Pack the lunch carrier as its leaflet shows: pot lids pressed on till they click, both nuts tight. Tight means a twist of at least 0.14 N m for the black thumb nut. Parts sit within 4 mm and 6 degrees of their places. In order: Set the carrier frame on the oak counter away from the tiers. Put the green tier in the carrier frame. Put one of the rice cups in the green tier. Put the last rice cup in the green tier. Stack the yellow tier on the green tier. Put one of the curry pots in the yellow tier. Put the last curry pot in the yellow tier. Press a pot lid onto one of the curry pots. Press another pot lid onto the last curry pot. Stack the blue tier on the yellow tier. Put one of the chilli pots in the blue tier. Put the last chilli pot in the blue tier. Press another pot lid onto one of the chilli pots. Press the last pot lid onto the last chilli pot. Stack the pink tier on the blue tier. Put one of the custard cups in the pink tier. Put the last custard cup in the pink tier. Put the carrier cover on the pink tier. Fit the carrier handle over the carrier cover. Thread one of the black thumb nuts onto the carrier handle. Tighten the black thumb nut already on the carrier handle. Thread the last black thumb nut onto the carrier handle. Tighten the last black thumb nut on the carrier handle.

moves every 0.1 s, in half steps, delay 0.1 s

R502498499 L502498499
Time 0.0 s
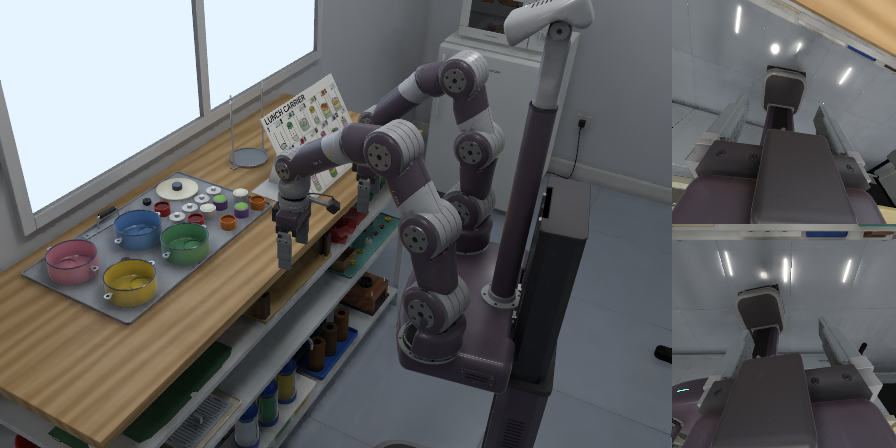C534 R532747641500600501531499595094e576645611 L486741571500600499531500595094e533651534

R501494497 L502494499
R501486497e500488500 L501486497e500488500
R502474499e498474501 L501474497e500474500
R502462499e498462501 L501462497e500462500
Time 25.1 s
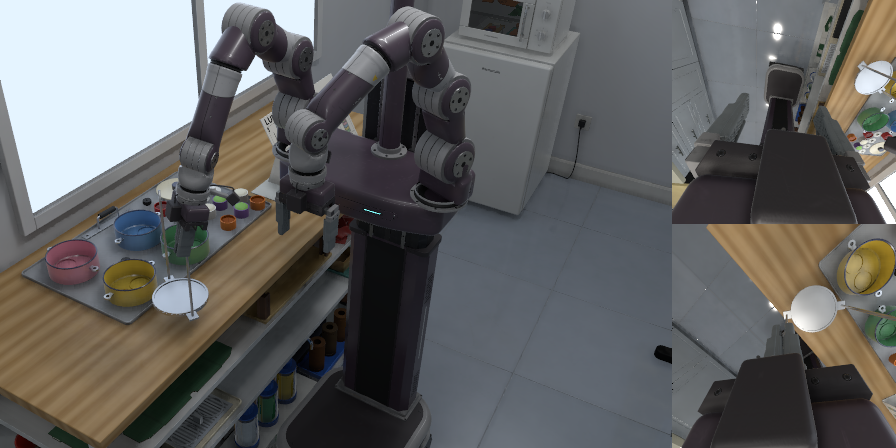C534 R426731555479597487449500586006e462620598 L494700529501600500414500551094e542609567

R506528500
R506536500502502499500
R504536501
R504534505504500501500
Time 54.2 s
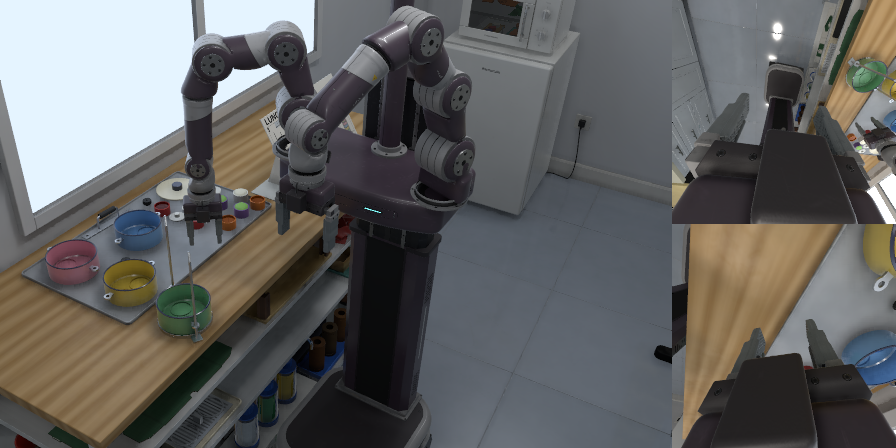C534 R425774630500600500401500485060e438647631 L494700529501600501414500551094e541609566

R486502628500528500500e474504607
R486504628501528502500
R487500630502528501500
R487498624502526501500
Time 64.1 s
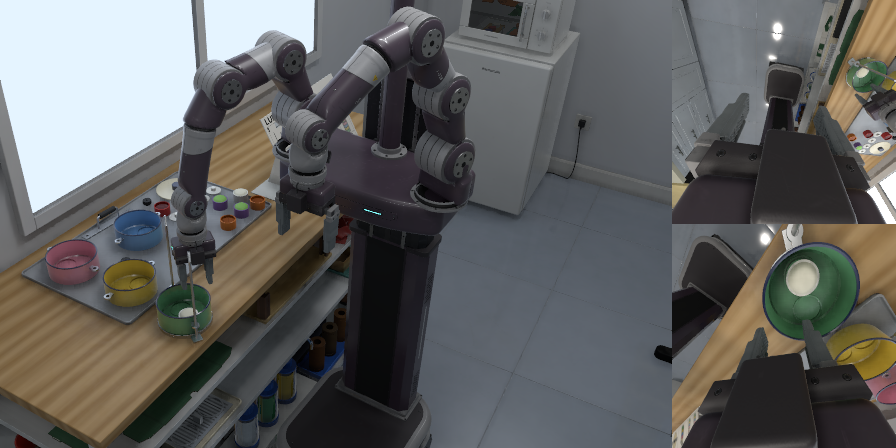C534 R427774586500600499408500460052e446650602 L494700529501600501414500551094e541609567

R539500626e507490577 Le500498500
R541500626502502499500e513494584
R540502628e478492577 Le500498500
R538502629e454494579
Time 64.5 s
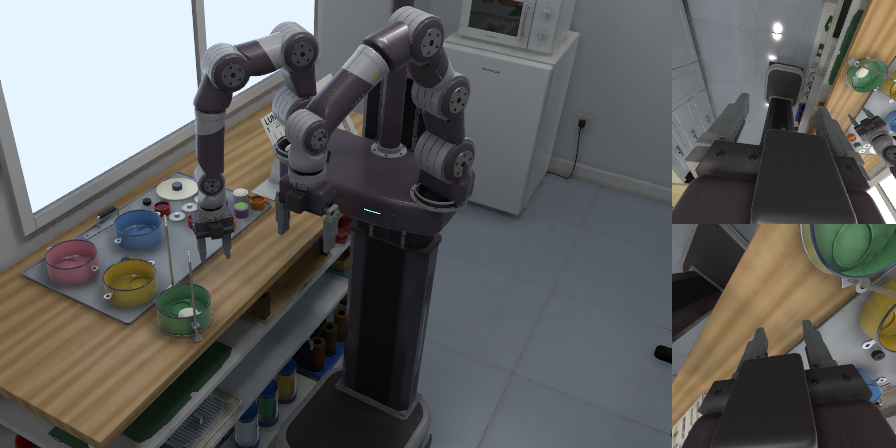C534 R435774612500600499408500461052e448648618 L494700529501600501414500551094e541609567

R535502625e466498601 Le497492497
R523500627502502501500
R519500628
R511498630
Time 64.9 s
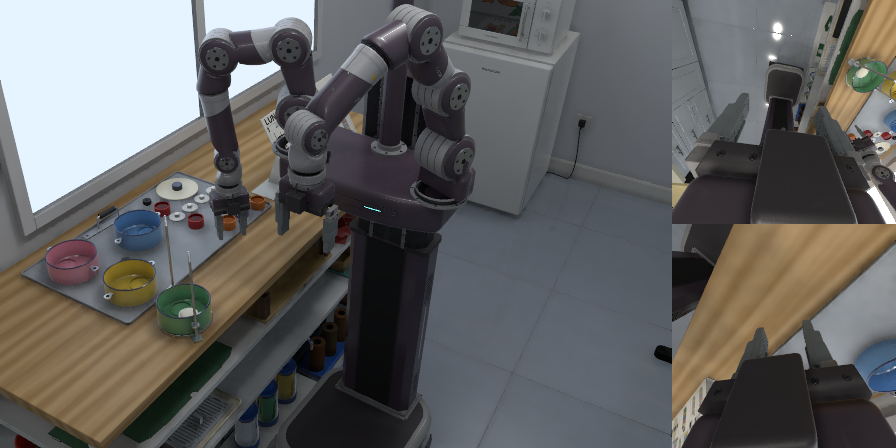C534 R442774639500600498408500461052e442647640 L494700529501600501414500551094e541608566

R503498628e519500607 Le500502500
R494498626e506500604 Le500504500
R490500627504502499500e500502604 Le501504502
R487500626e501502599 Le501504502
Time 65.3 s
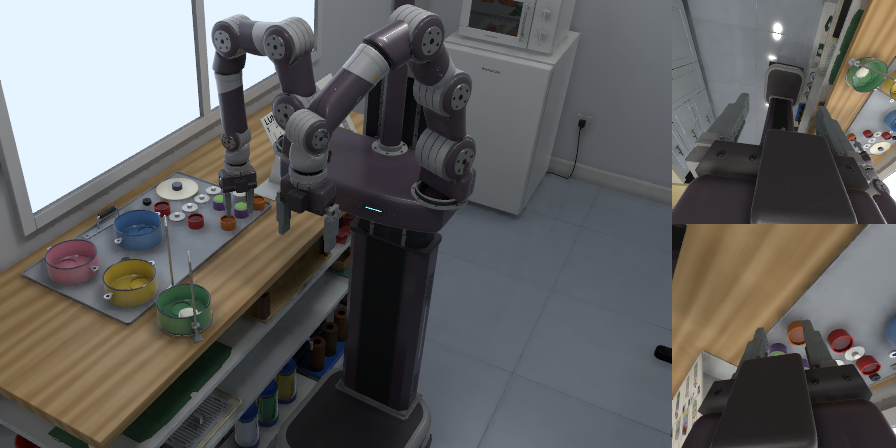C534 R443774667500600499408499461052e446647665 L495700529501600501414500551094e541608566

R486500622502502501500e510506580
R490500613e514510571 Le501502504
R494500597e514510556
R495500580
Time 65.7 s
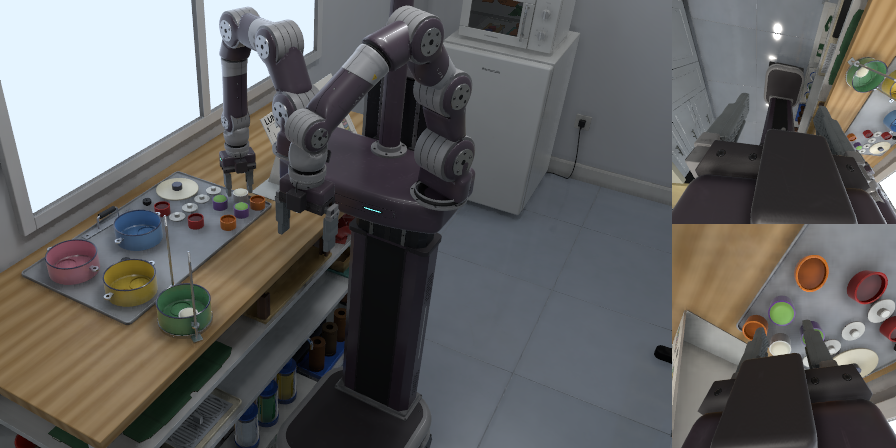C534 R441774693500600499407500463052e448648683 L494700529501600500414500551094e541609567

R496500559
R498498536
R499498519
hold
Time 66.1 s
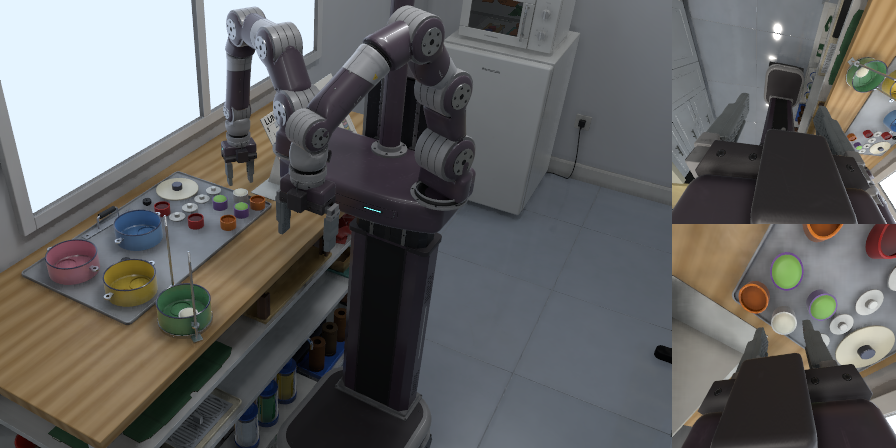C534 R440775706500600499407500463052e451650689 L494700529501600500414500551094e541609567

hold
R502498499
hold
hold
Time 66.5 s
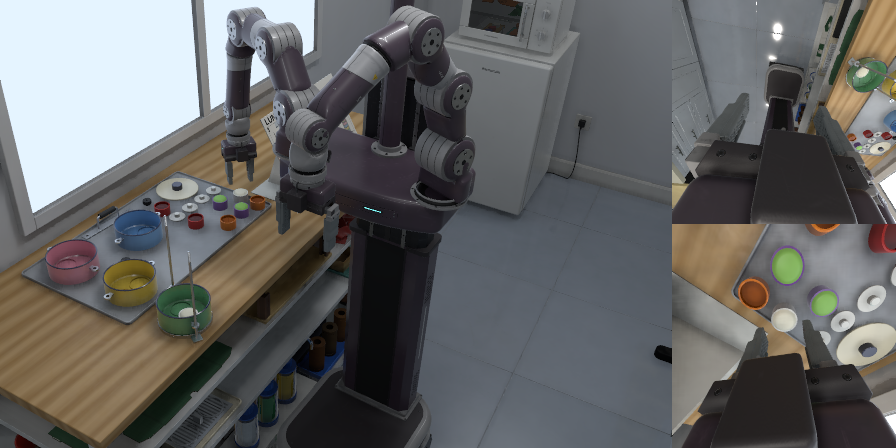C534 R440775707500600500407500463052e451650690 L494700529501600500414500551094e541609567

hold
R501498496
hold
hold
hold
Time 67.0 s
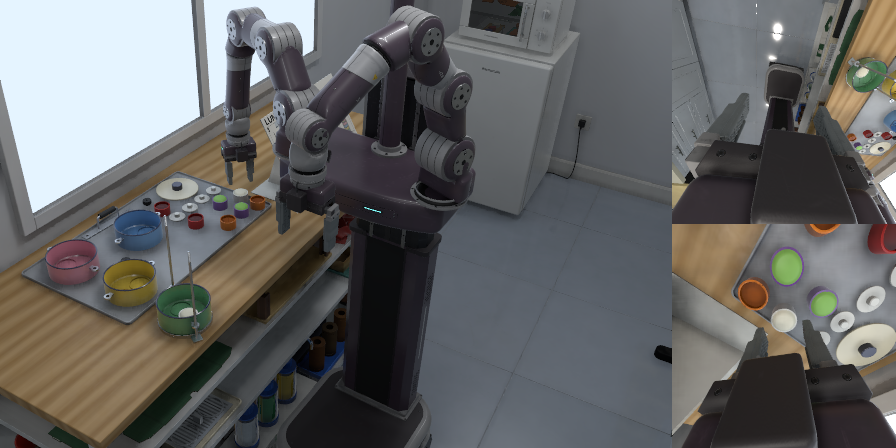C534 R440774707500600500407500463052e451650690 L494700529501600500414500551094e541609567

R496510509500504500509
R495522518500508500500
R497536518
R498546509501504502500
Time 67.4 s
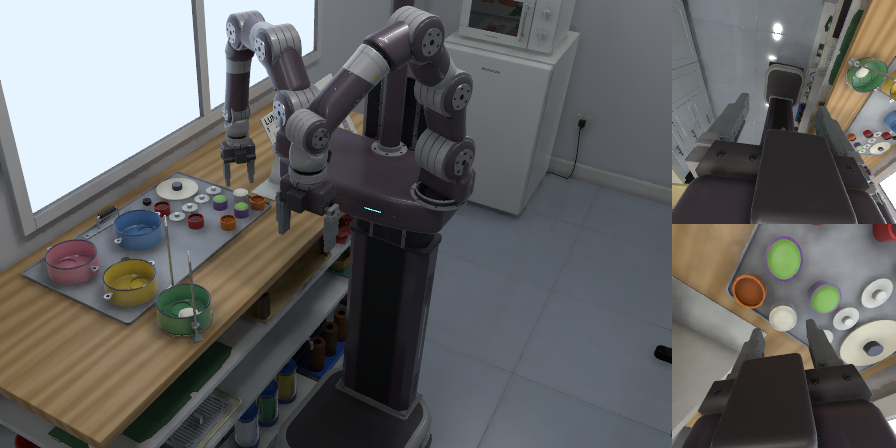C534 R439778709500600500406500466061e450653691 L494700529501600500414500551094e541609567

R501546502
R502540499
R503526497
R501516498
